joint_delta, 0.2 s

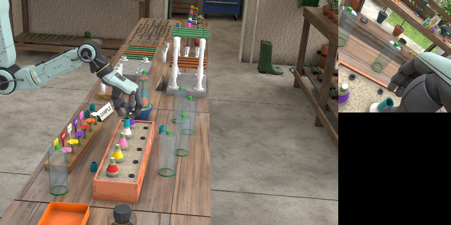R joints -6 0 119 -3 -79 4, 567 64 161, 6 0 -100, 100 4 6, 30, tips 20 31 148, 31 81 150, 8 81 150, -14 48 80. Torso joints 743. Base. Camera 1090 -1469 817, -21 90 -37, 97 25 5

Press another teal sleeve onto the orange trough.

R476527505493464508499t500500500i500501500m500500501r500500500 B500500500
